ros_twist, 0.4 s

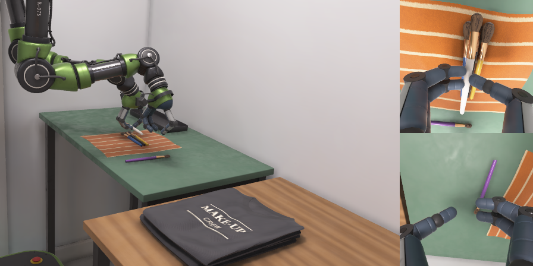R 402 -340 113, 0 0 -100, -26 97 0, 28, tips 0 -23 129, 12 22 131, -12 22 131. L 454 -71 44, 0 1 -100, 100 -2 0, 4, tips 0 12 127, 12 -9 130, -12 -9 130. Base. Camera -342 -1498 534, 60 75 -28, 80 -60 10

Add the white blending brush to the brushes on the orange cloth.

right_twist: {linear: {x: -0.001, y: 0.000, z: 0.000}, angular: {x: 0.00, y: 0.00, z: 0.00}}
right_gripper: {position: 0.028}
right_thumb: {thumb_x: 0.000, thumb_y: 0.000, thumb_z: 0.000}
right_index: {index_x: 0.000, index_y: 0.000, index_z: 0.000}
right_middle: {middle_x: 0.000, middle_y: 0.000, middle_z: 0.000}
left_twist: {linear: {x: 0.002, y: -0.006, z: -0.045}, angular: {x: 0.00, y: 0.00, z: 0.00}}
left_gripper: {position: 0.000}
left_thumb: {thumb_x: 0.000, thumb_y: 0.000, thumb_z: 0.000}
left_index: {index_x: 0.000, index_y: 0.000, index_z: 0.000}
left_middle: {middle_x: 0.000, middle_y: 0.000, middle_z: 0.000}
cmd_vel: {linear: {x: 0.000, y: 0.000}, angular: {z: 0.000}}
